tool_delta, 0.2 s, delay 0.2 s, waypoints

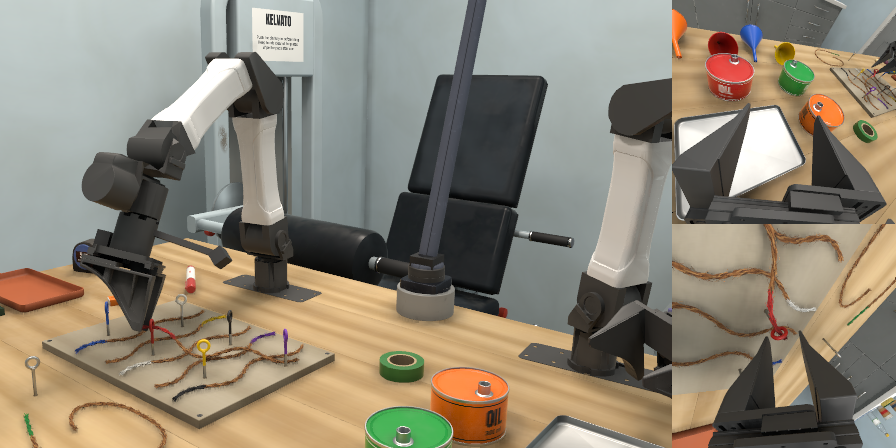R -269 347 887, -22 91 -35, 4 -35 -94, 34. L 304 288 652, -90 30 -31, -36 -15 92, 75. Camera 1208, 0 22 98, 100 -1 0

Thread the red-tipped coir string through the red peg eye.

R495501500499506500500
